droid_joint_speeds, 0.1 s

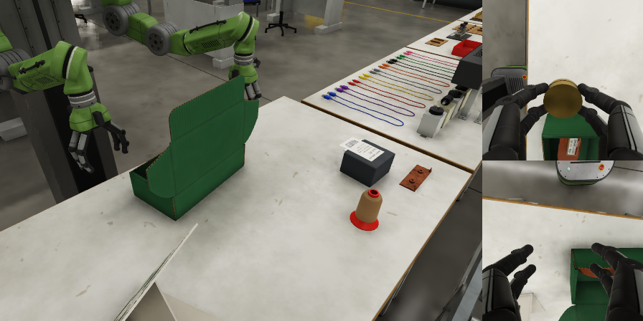R joints -3 -43 82 75 132 130 46, 436 -181 127, 17 -1 -99, 0 100 -1, 90, tips 18 -53 147, 18 53 147, -18 53 147, -18 -54 147. L joints 11 5 58 48 56 -143 -136, 554 288 131, 0 1 -100, 100 -3 0, 43, tips 19 30 146, 18 -29 146, -18 -27 146, -18 28 146. Torso joints 785. Base. Camera 1147 -562 663, -46 66 -60, 81 59 3

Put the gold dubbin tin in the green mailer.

[0.00, 0.00, 0.00, 0.00, 0.00, 0.00, 0.00, 0.28, 0.000, 0.000, 0.000, 0.000, 0.000, 0.000, 0.000, 0.000, 0.000, 0.000, 0.000, 0.000, -0.50, -0.08, 0.13, -0.08, -0.05, 0.06, 0.45, 0.77, 0.000, 0.000, 0.000, 0.000, 0.000, 0.000, 0.000, 0.000, 0.000, 0.000, 0.000, 0.000, 0.000, 0.000, 0.000, 0.00]
